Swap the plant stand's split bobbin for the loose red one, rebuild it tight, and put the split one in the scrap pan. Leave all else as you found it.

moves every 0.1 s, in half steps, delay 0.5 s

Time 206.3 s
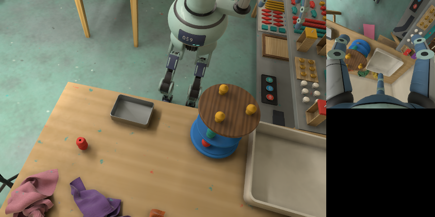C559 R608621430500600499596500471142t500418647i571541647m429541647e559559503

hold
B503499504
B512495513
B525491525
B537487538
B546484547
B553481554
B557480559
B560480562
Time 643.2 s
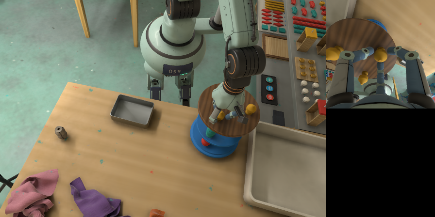C559 R554669353502600498400502503037t500473646i523513647m477513646e534566429

R500500500498386500500
R500500500498384500500
R500500500498384502500
R500500500498384502500
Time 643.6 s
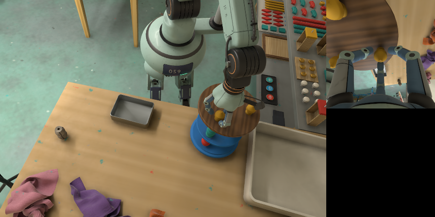C559 R554669353501600498433499426040t500472647i524514647m476514646e534566429

R500500500498386502500
R500500500498384502500
R500500500500386502500
R500500500500386502500
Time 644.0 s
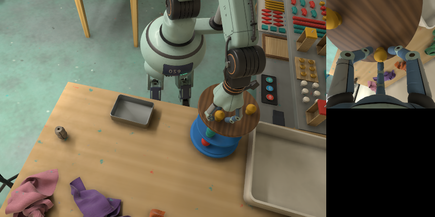C559 R554669353502600498514498401040t500472647i524514647m476514646e534566429

R500500500498384500500
R500500500498386500500
R500500500498384502500
R500500500498384502500
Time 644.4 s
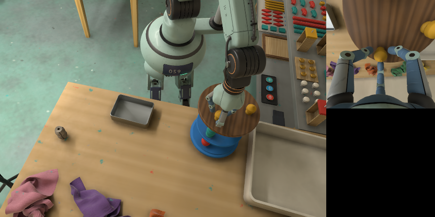C559 R554669353502600498585498447040t500472647i524514647m476514646e534566429

R500500500498384502500
R500500500498386502500
R500500500498394500500
R500500500498432500500
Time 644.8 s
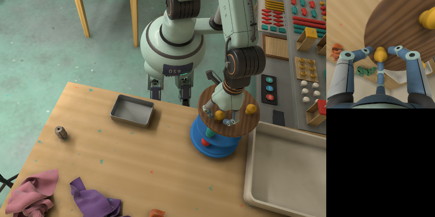C559 R554669353502600498595499530040t500472647i524514647m476514646e534566429

R500500500500476500500
R500500500500496500500
hold
Rt500506500i496497500m504498500
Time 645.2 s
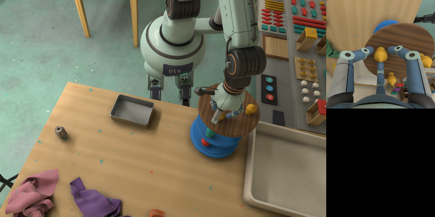C559 R554669353501600498538501592040t500472647i524514647m476514646e534566429

hold
Rt500506500i496497500m504498500
Ri496498500m504498500
Rt500501500m504498500
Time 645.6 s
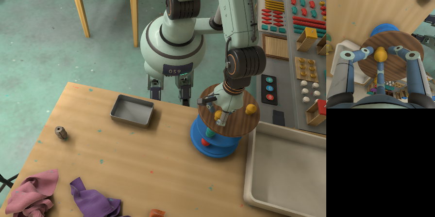C559 R554669353502600498519501598040t500472647i524514647m476514646e534566429

Rt500504498i496498498m503498499
Rt500508497i492495496m507496497
hold
R500500500500508500500
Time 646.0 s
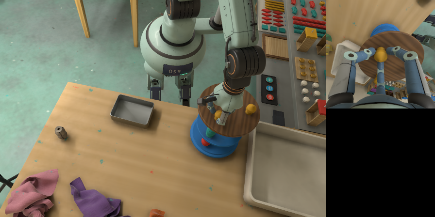C559 R554669353502600498519501598029t500478647i520511647m480512647e534566429

R500498500500548500500m506496497
R500498500502592500500
R502500500502612498500i492496496
R502500500502614498500t500507497i491495496m507495496
R500498500502616498500t500508496i489495495m508494496
R500500500502616498500t500509496
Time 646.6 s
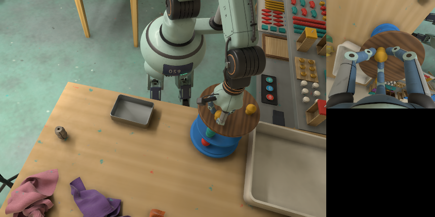C559 R554669353502600498534501594027t500479647i519511646m481512646e534566429

R502500500502616498500
R502498500502614498500
R502498500502616498500
R502500500502616498500
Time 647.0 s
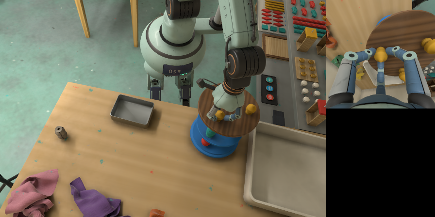C559 R554669353502600498593499536027t500479647i520510646m482511646e534566429

R502500500502616498500
R502498498502616498500
R500498498502616498500
R500500498502614498500
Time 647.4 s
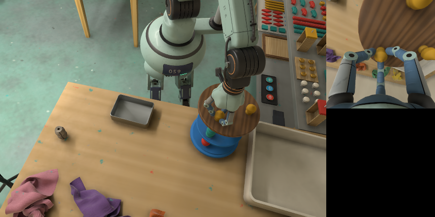C559 R554669353502600498588498452027t500479646i519510646m481511646e534566429

R500500498502614498500
R500498498502616498500
R500500500502616500500
R500500500502614500500
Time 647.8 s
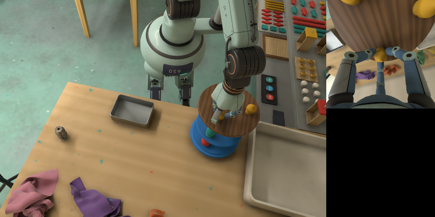C559 R554669353502600498519498402027t500479646i519510646m481511646e534566429

R500498498502616498500
R500500498500616498500
R500500500500616498500
R500498500502616498500
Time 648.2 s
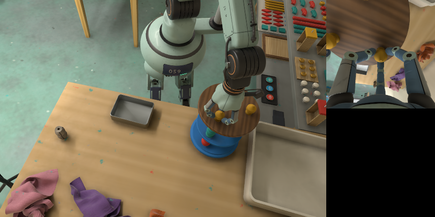C559 R554669353501600499437500422027t500479646i519510646m481511646e534566429

R500500500502616498500
R500500500502606500500
R500498500502568500500
R500498500500524500500
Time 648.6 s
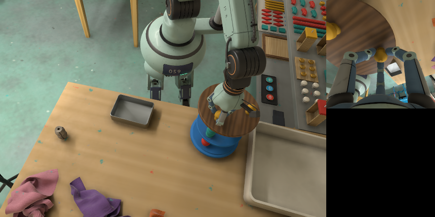C559 R554669353502600498400502498027t500479646i519510646m481511646e534566429

hold
hold
hold
hold
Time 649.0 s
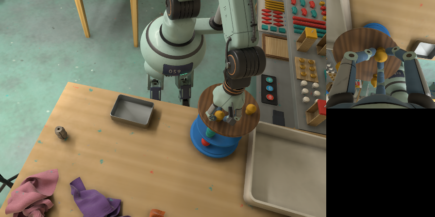C559 R554669353502600499423502564027t500479646i519510646m481511646e534567428

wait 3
R500498500500498500500t500504498i495497498m504497498
R500496500500496500500t500499500i499500500m501500500
R500496500500492500500t500498500i502501500m498501500
R500498500500482500500t500496500i504502500m497502500
R500500500498452500500t500496500m496502500
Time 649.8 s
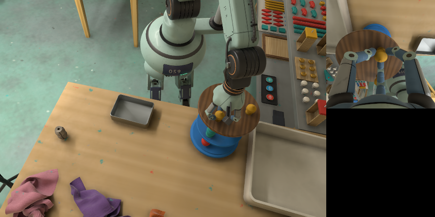C559 R554669353502600498425502566027t500479646i519510646m481511646e534566429

R500500500498420500500t500496500m497502500
R500500502498398502500i501501500m499501500
R500500500498390502500i501501500m499500500
R500500500500386502500t500499500
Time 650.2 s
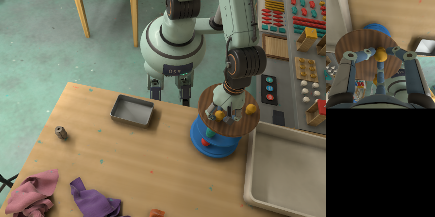C559 R554669353502600498420502560032t500477647i521512646m479512646e534566429

R498500500500386502500
R500500500498384500500m500501500
R500500500498384500500
R500500500498384502500
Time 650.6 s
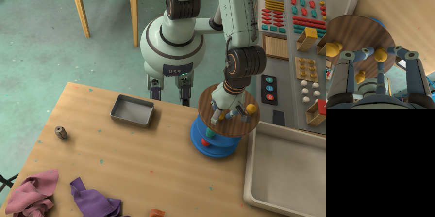C559 R554669353502600498400501492038t500473647i523513646m476514646e534566429

R500500500498382502500
R500500500498386500500
R500500500498384500500
R500500500498382502500
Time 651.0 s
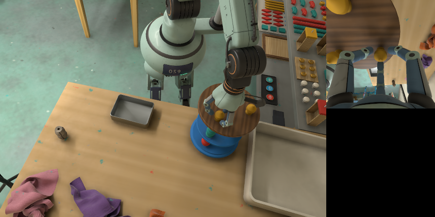C559 R554669353502600498441500419039t500472647i524514646m476514646e534566429

R500500500498384502500
R500500500498384502500
R500500500498384502500
R500500500498384502500
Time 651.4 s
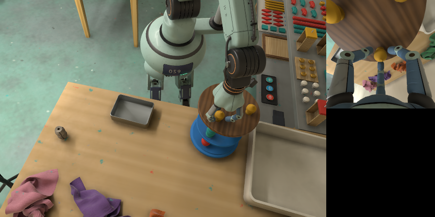C559 R554669353502600498525497403039t500472647i524514646m476514646e534566429

R500500500498384502500
R500500500498384502500
R500500500498386502500
R500500500498384502500
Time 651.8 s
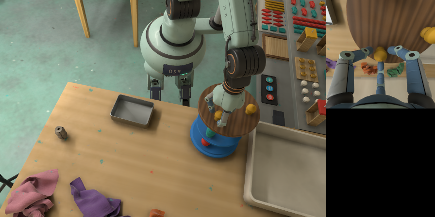C559 R554669353502600498590497456039t500472647i524514646m476514646e534566429

R500500500498384502500
R500500500498384502500
R500500500498394502500
R500500500500434500500
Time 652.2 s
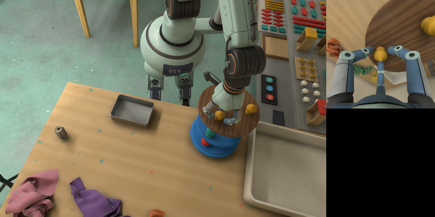C559 R554669353502600498591499541039t500472647i524514646m476514646e534566429

R500500500500476500500
R500500500500496500500
hold
hold
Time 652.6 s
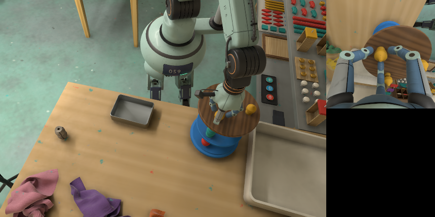C559 R554669353502600498530501595039t500472647i524514646m476514646e534566429

hold
hold
hold
R500502500
